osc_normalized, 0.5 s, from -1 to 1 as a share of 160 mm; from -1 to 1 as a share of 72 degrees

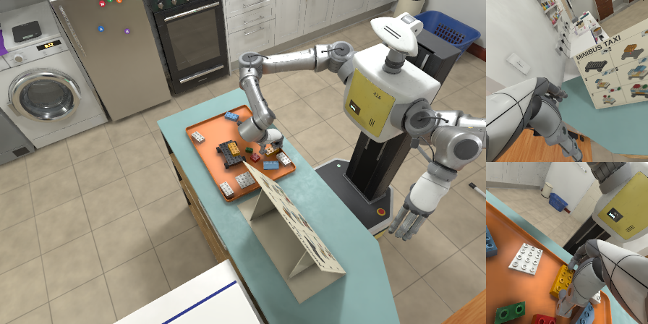R 500 -112 28, -2 0 -100, -100 -7 2, 29, tips 14 18 123, 17 80 123, 7 47 78, -11 44 69. L 424 460 290, 0 0 -100, -91 -42 0, 104, tips 9 10 133, 25 -112 135, 6 -113 135, -11 -113 131. Base. Camera 977 633 1089, -25 -55 -79, -88 47 -5

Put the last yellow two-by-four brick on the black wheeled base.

[0.007, -0.002, 0.202, 0.000, 0.000, -0.004, 0.75, 0.000, 0.006, 0.001, 0.000, 0.000, 0.000, 0.000, 0.001, -0.026, 0.000, 0.004, -0.025, 0.002, 0.000, -0.001, 0.000, 0.000, 0.000, -1.00, 0.000, 0.000, 0.000, 0.000, 0.000, 0.000, 0.000, 0.000, 0.000, 0.000, 0.000, 0.000, 0.000, 0.000, 0.000]
